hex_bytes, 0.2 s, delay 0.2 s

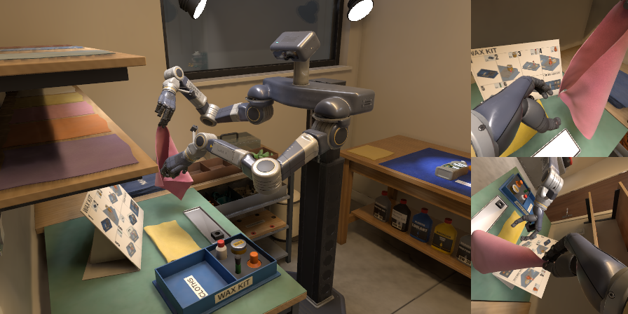R -324 359 1375, -46 87 -17, 35 0 -94, 0, tips 16 41 125, 24 51 126, 7 49 126, -10 43 56, -22 42 51. L -264 540 1267, -15 82 55, 96 0 27, 52, tips 15 -13 124, 23 -81 126, 6 -80 125, -10 -40 66, -22 -39 59. Base. Camera 1576, -1 35 94, 100 3 0

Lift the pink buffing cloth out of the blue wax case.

800800800800800800FFF800800800800800800800800800800800800800800800800800800800800800749800800800800800800800800800800800800800800800800800800
